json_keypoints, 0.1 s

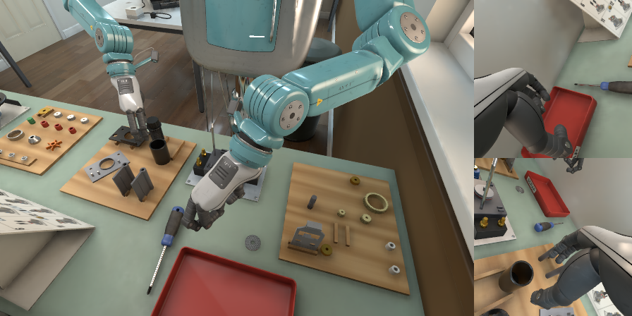R 377 -203 144, 0 0 -100, 86 51 0, 62, tips 15 8 125, 21 85 126, 4 85 125. L 589 91 184, -1 0 -100, -86 52 1, 30, tips 16 -16 107, 16 -78 108, 6 -44 74. Base. Camera 781 182 567, -65 -18 -74, -28 96 1
{"right": {"points": [377.2, -203.0, 263.9, 342.3, -223.6, 143.8, 412.7, -181.7, 144.1], "thumb": [15.1, 8.3, 124.7], "index": [21.1, 85.1, 125.5], "middle": [4.2, 85.2, 125.1]}, "left": {"points": [590.3, 90.6, 303.6, 568.1, 103.8, 183.7, 610.9, 78.0, 183.4], "thumb": [16.1, -16.0, 107.4], "index": [15.8, -78.4, 107.5], "middle": [6.2, -43.6, 74.2]}, "base": [0.0, 0.0, 0.000]}

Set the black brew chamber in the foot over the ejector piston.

{"right": {"points": [376.9, -203.0, 263.7, 341.9, -223.8, 143.6, 412.5, -181.8, 143.8], "thumb": [15.3, 8.0, 124.7], "index": [21.1, 84.9, 125.4], "middle": [4.2, 84.8, 125.4]}, "left": {"points": [571.9, 121.2, 252.6, 549.9, 135.2, 132.8, 592.1, 107.9, 132.4], "thumb": [16.4, -15.8, 107.3], "index": [15.7, -78.5, 108.0], "middle": [6.0, -43.6, 74.7]}, "base": [0.0, 0.1, 0.000]}
